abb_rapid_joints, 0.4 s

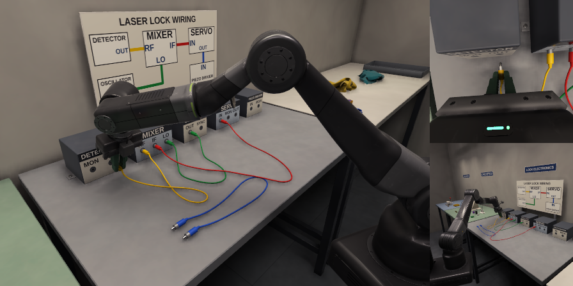R joints -60 60 43 -13 62 41, 530 598 49, 31 14 -94, 41 -91 0, 12. Torso joints 382. Base. Camera -213 598 462, 83 -33 -44, -37 -93 0
MoveAbsJ [-60.0,59.6,42.8,-13.2,61.9,40.7], vmax, fine, tool0;
g_MoveTo 11.5;
Set_torso [381.8];
Set_base [0.0,0.0,0.0];

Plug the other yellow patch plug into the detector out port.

MoveAbsJ [-59.8,60.0,42.2,-13.2,62.0,40.5], vmax, fine, tool0;
g_MoveTo 0.0;
